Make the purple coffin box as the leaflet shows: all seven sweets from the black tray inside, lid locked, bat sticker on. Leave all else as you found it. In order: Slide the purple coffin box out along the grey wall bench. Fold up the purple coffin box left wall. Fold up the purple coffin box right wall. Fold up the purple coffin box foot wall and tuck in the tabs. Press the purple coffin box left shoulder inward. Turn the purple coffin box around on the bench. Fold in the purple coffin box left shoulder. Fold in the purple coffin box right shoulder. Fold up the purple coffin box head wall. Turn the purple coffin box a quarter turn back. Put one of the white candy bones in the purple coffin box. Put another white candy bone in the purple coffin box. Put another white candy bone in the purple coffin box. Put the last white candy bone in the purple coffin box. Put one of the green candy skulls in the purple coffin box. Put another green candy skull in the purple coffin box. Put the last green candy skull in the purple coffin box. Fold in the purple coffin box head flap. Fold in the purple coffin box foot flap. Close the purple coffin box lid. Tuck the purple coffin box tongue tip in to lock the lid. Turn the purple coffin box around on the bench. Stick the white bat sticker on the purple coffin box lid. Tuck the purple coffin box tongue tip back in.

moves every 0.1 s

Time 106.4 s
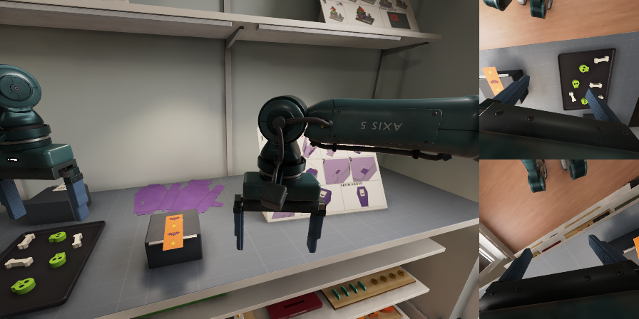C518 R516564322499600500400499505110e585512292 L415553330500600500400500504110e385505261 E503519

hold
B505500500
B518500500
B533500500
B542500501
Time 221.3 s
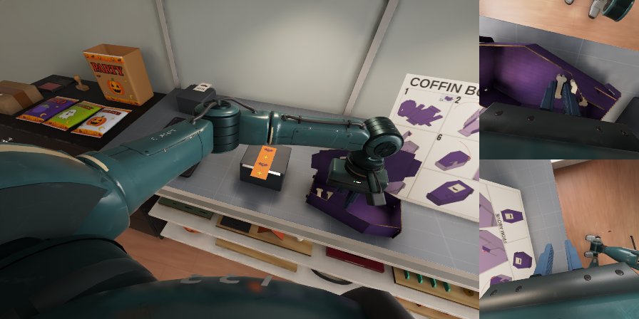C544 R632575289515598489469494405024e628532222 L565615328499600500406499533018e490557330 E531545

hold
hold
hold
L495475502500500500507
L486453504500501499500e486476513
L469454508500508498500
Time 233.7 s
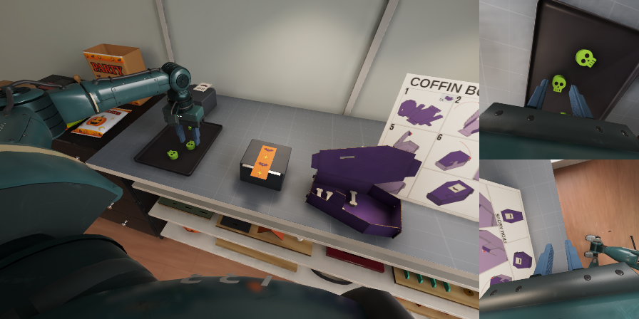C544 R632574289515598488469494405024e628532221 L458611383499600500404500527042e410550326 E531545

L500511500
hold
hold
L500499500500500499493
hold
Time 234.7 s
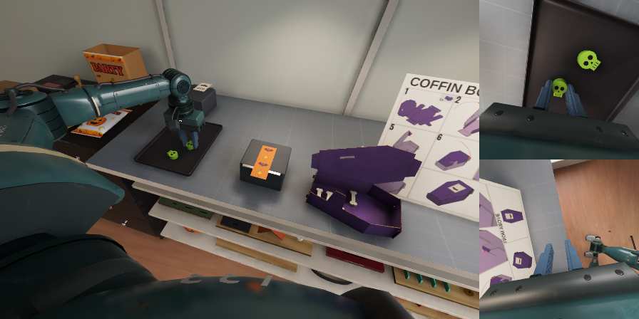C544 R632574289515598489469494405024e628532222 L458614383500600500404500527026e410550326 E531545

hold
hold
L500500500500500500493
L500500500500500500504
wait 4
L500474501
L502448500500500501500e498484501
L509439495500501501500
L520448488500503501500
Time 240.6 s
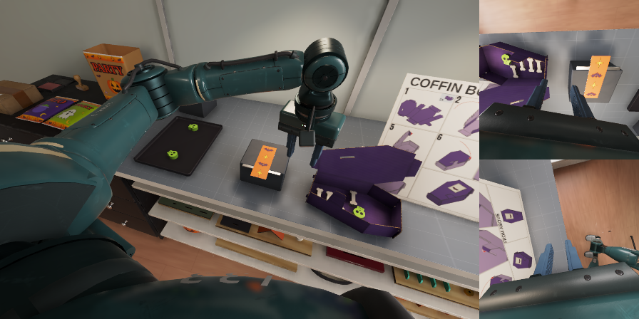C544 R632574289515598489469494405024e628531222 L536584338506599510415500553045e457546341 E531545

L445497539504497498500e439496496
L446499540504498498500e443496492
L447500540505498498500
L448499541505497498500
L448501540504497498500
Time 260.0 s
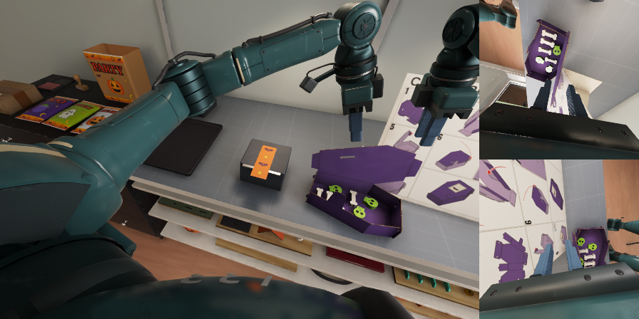C544 R602573341516598491471496404024e591529271 L564572345531594486529504596030e477543338 E531545

L500500500
hold
hold
hold
R501508495 L506514497e503503499
R502515491500501501500 L511529494499500501500
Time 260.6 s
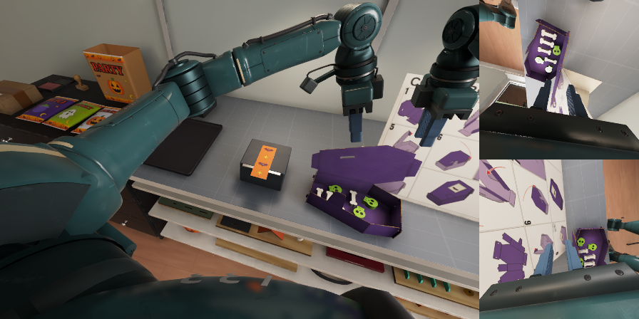C544 R602574340516598491471496404024e593529270 L565574344531594487529504596030e478543338 E531545

R504519492 L513536493
R503519497 L511533494
R502519498 L506520497
R502516498 L502507499
R502510499
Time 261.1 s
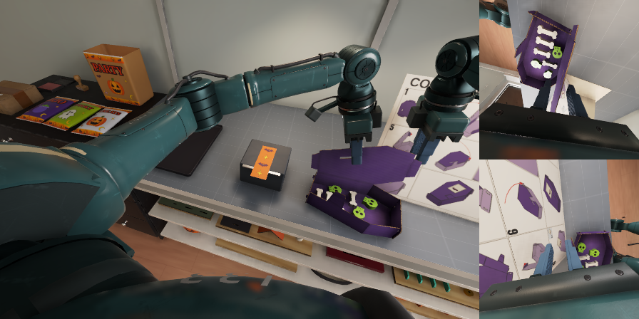C544 R604584338515599491470496405024e597535268 L570587342530594486529505596030e481549336 E531545

hold
hold
L500499500500500500469
R500500500
hold
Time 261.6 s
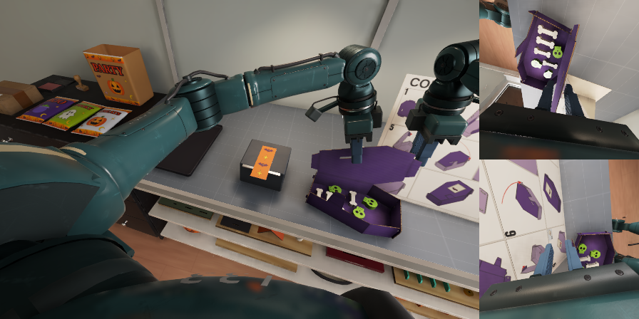C544 R604585338515599491470496405024e598535268 L570587342530594486529505596017e481549336 E531545

hold
hold
hold
hold
hold
R498500495
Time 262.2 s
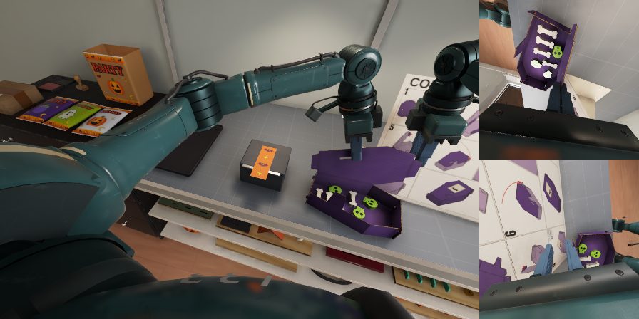C544 R604585338515599491470496405024e598535268 L570587342530594486529505596001e481549336 E531545

R495500490
R494500488
R493500489
R491500490
R490501492
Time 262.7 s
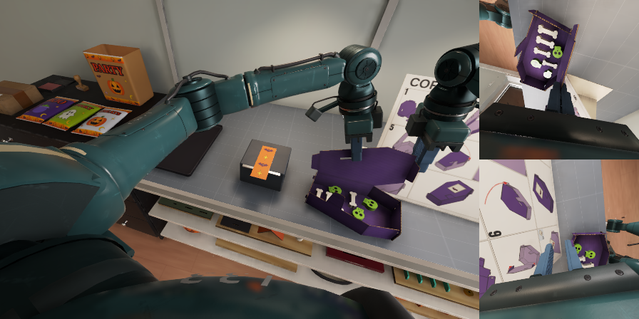C544 R601585332515599491470496405024e604536263 L570587342530594485530505595001e481549336 E531545

R489502497
R488502503
R488503507
R490503508500500500476
R493501504
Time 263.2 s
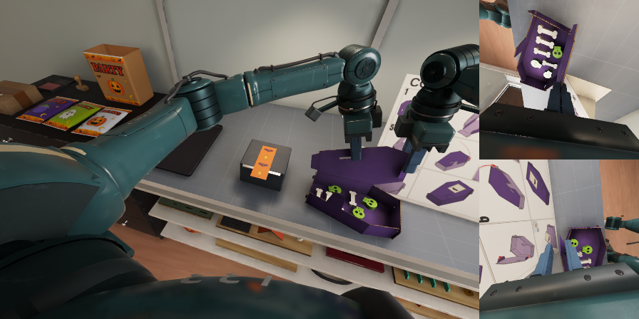C544 R595586333515598491470496405022e601536265 L570587342530594486529505596001e481549336 E531545

R497500499
hold
hold
hold
hold
hold
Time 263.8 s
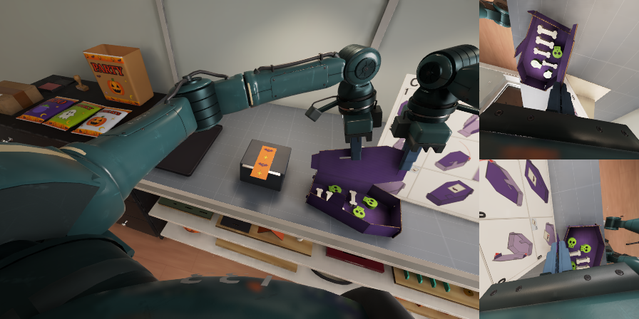C544 R594586333515598491471496405003e602536265 L570587342531594486528505596001e481549336 E531545

L500500499499501500523
hold
hold
hold
hold
hold
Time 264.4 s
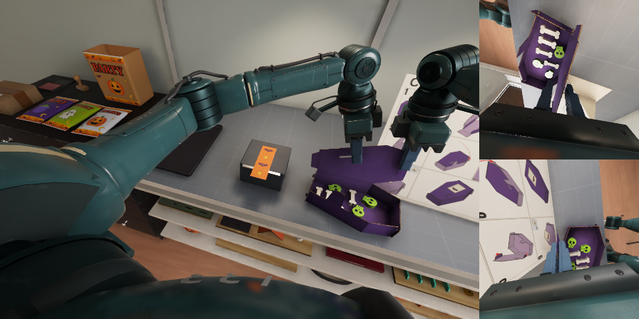C544 R595586333515598491470496405003e601536265 L570587342530594485529506596024e481549336 E531545

L496492502501500501500
L489478505501500503500
L481474511502500505500
L472484518502500506500
L467495522502500506500
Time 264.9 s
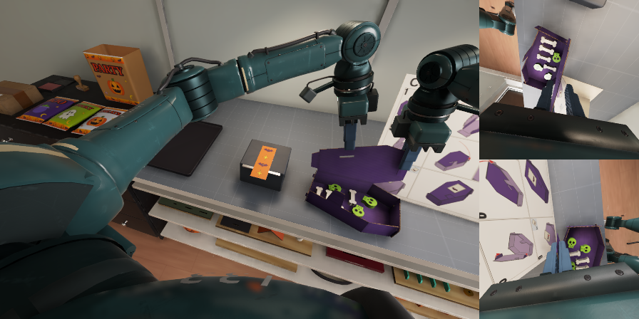C544 R595586333515598491470496405003e601536265 L562579346524596488529505596024e477544338 E531545

L465501523501500505500e478494507
Re500498500 L468508521501501505500
L472517518502501506500
L481517512502500505500
L492510505
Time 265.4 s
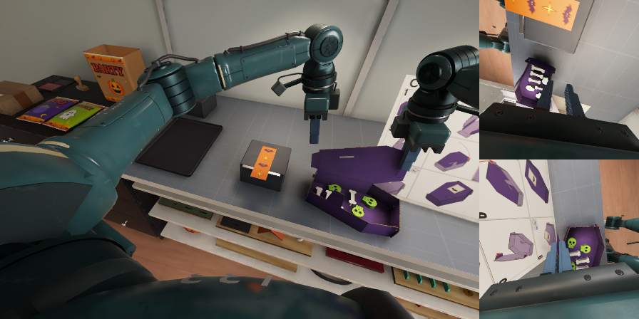C544 R595586333515598491470496405003e602536265 L546584356515598490529505596024e468544340 E531545

R500500498500500500511
R499500496
R498500495500500500520
R497500494
R497499493500500500519 L500500500
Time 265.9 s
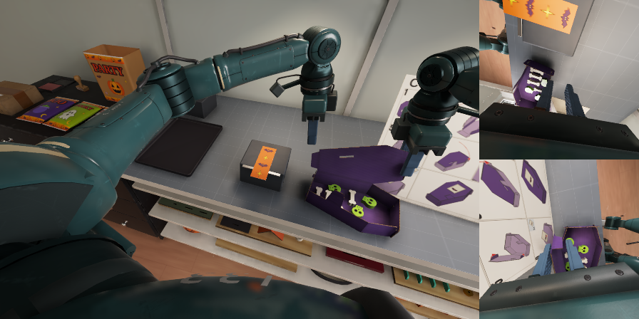C544 R594586332515598491470496405027e603536263 L546585356515598490529505596024e468545340 E531545

R498499492
R499500494
R499500497
R492501504501500504482
R478502512503501511500
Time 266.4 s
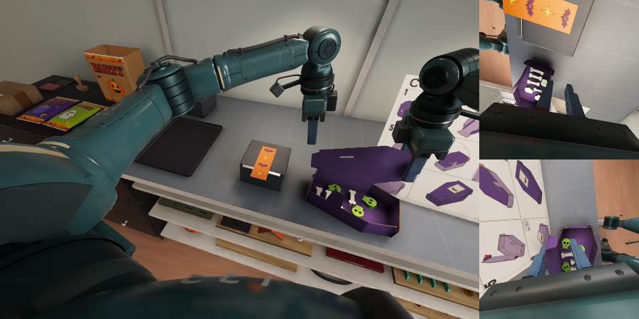C544 R592586329513599492470496405038e605537262 L546585356515598490529505596024e468545340 E531545

R468504517505501517500
R465504519506501518500e493508507
R465504519506501518500
R465503520506501518500
R473502515505501514500
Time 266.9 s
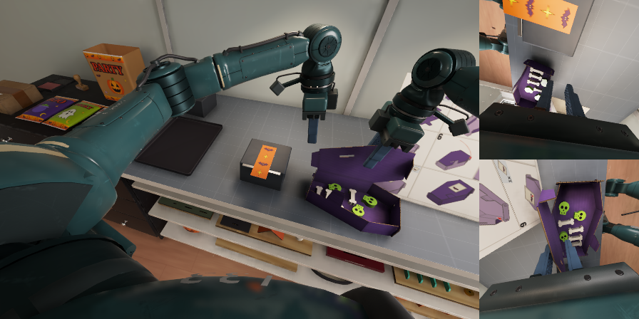C544 R574587339481598501469496405024e601541265 L546584356515598490529505596024e468544340 E531545

R487501507502500507500
hold
hold
R501500500500500500476
hold
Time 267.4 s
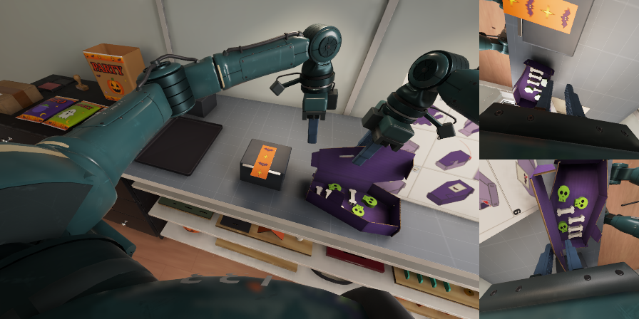C544 R571587341475597503470495405024e599543266 L546584356515598490529505596024e468544340 E531545

hold
hold
hold
hold
hold
hold
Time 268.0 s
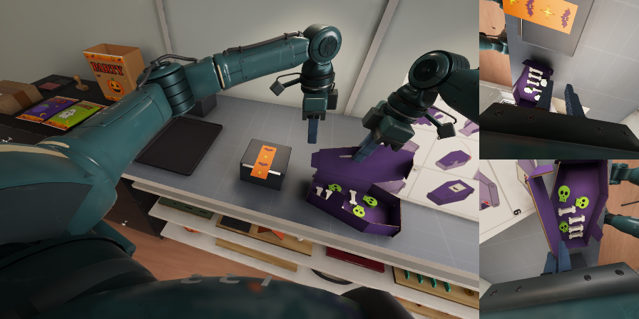C544 R571587341475597503470495405001e599543266 L546584356515598490529505596024e468544340 E531545

L502508500499500500500
L504517500498501501500
L504520500
L503518499
L502517498
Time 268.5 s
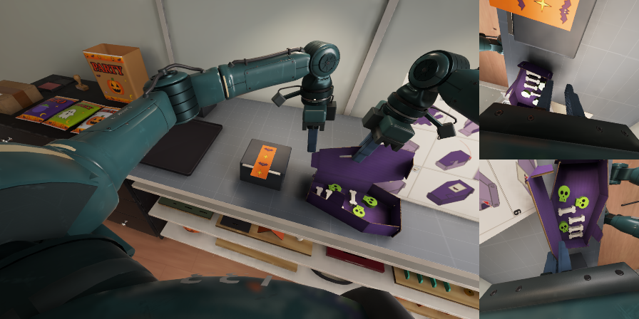C544 R571587341475597503470495405001e600543266 L548592356514598488529507595024e470548340 E531545

L502516497
L501510493
L499502489
L497498487
L498498486499500500500
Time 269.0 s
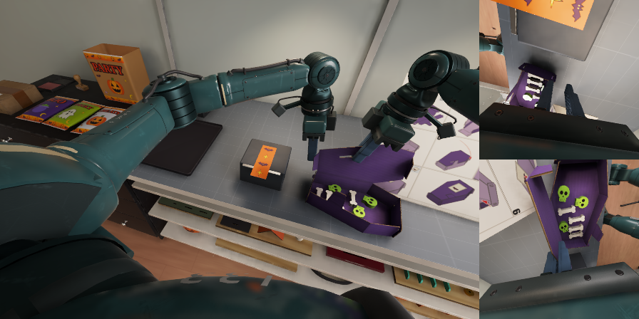C544 R571587341474597503471495405001e599543266 L547595352514598489529507595023e468550340 E531545

L501498486
L504498488
L508498492
L511498496
L513498499
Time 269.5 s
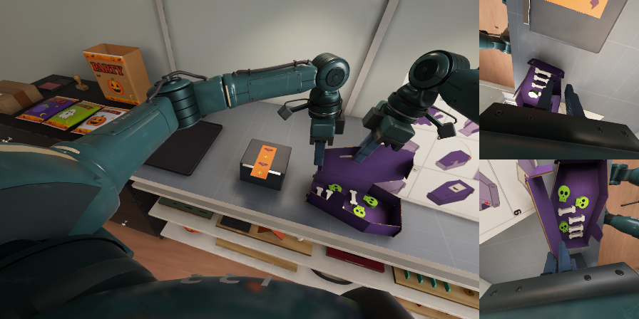C544 R571587341475597503470495405001e599543266 L550594347514598488529508595024e470550339 E531545

L512498501500500500476
L507499500
L501499498
hold
hold
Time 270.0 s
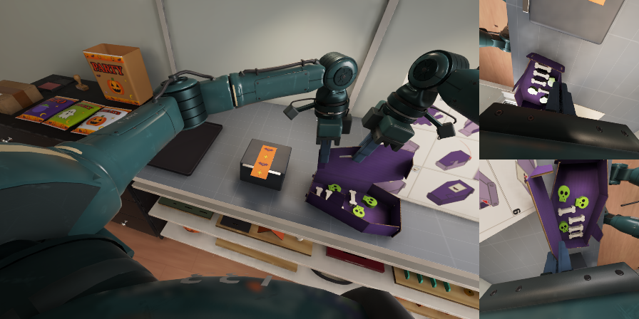C544 R570587341475597503470495405001e599543266 L554594347514598488529507595003e473550339 E531545

hold
hold
hold
R501500501501501500523
hold
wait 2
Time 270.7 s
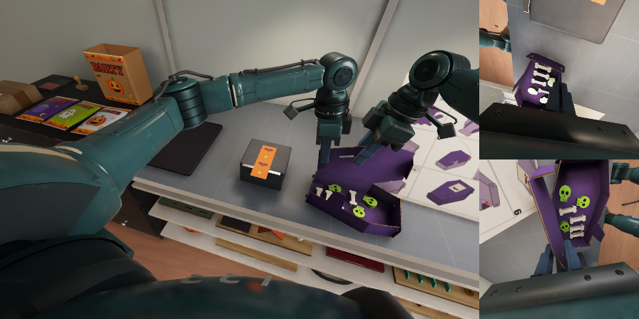C544 R571587341475597504470496405023e600543266 L553594347514598488529508595003e473550339 E531545

hold
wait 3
R500488500500500500494
R500467500
R505454496
R514456490501500502500e511480490
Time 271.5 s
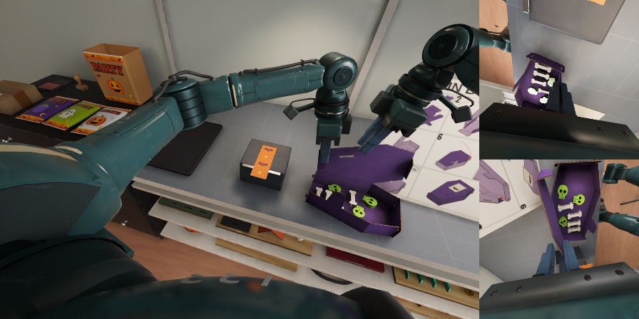C544 R572576340475597504470496405018e600538266 L553594347514598488529508595003e473550339 E531545

R526472482502500505500e523490480 L500500499500500500511
R536490475503500508500e533504468 L499500497
R541502471503500509500e535511462 L499500494500500500524
R542504470504500509500e531512461 L498499493
R540508470504500508500 L497500492500500500520
